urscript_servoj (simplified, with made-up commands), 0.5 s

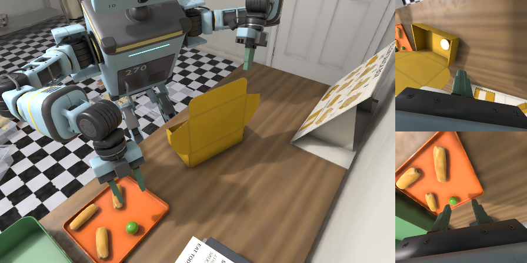R joints 135 41 -95 79 -92 80 -144, 668 -287 101, 28 0 -96, -4 100 -1, 49. L joints 127 63 -65 119 102 -87 64, 481 237 200, 28 -35 -89, -3 93 -38, 0. Torso joints 297. Base. Camera 1070 -312 642, -63 36 -69, 53 85 -4
right: servoj([2.3535, 0.7219, -1.6654, 1.3752, -1.6080, 1.3996, -2.5178])
right: rq_move(142)
left: servoj([2.2225, 1.0935, -1.1275, 2.0709, 1.7825, -1.5241, 1.1205])
left: rq_move(255)
set_torso([0.297])
set_base([0.000, 0.000, 0.0000])

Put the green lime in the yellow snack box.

right: servoj([2.3142, 0.6791, -1.6524, 1.1783, -1.6354, 1.3239, -2.6653])
